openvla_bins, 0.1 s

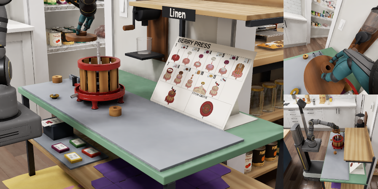R -247 -260 1696, -43 79 44, 40 -27 88, 24, tips 13 15 104, 13 64 105, 5 38 52. Base. Camera 558, 0 -95 -30

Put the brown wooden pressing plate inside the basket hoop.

142 132 119 128 128 128 27 128 128 128 128 128 128 128 128 128 128 128 128
